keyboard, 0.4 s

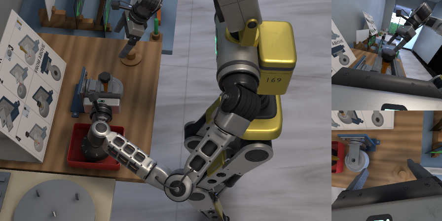R -119 1424 1291, -49 87 -9, -18 0 98, 110. L -157 1404 1112, 3 0 100, 100 0 -3, 23. Base. Camera 1576, 2 82 58, 100 -3 0

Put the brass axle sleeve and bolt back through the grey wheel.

L> d3 f15 w37 e1 x10
